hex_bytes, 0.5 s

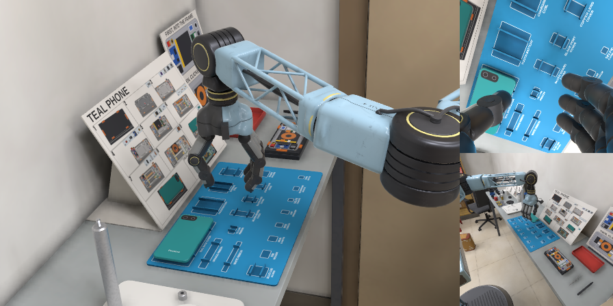R -45 647 1137, 0 100 2, 100 0 3, 62, tips 0 -45 176, 30 41 178, 0 40 178, -30 41 178. Camera 759, -3 46 89, 100 7 0

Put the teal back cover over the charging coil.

5A14A39067F880BB1E9BB800800800800800800800800800800800800
